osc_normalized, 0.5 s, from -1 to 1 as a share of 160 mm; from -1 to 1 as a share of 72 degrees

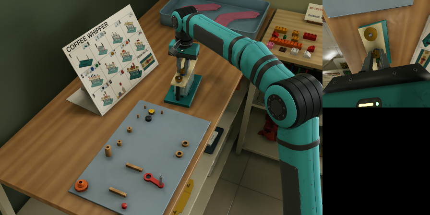R 485 -657 128, 0 0 -100, 97 -23 0, 20. Camera 458 527 980, 7 -74 -67, -100 -10 1

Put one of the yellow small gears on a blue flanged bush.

[0.000, 0.000, 0.006, 0.000, 0.000, 0.000, 0.37]
